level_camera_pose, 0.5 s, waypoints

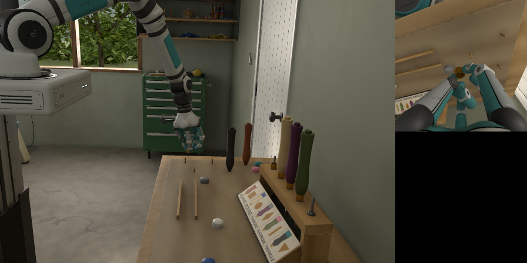R -17 437 1299, 16 99 -1, 92 -15 36, 39, tips 0 29 100, 16 -5 148, 16 22 147, -16 22 146, -17 -3 148. Base. Camera 1418, 1 27 96, 100 -3 0
R496609575516599499592485536039t500500500i500500500m500500500r500500500l500500500 B500500500

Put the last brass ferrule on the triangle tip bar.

R504585545515599497592487536038i492500496r500501500l508499496
